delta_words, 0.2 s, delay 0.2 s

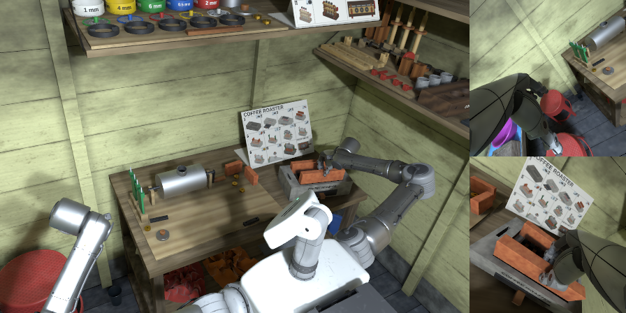R 490 1060 1421, -2 100 0, -26 -1 97, 20, tips 16 32 134, 25 68 135, 8 68 136, -11 46 60. L -395 880 770, 0 100 0, 48 0 -88, 104, tips 9 10 133, 25 -112 135, 7 -113 135, -11 -113 131. Base. Camera 1202, 4 58 82, 100 -7 0

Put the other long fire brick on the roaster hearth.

R down 8 tipaway 0 close 15t500523493i499490497m498489495r500499500 L right 0 tipaway 0 B500500500
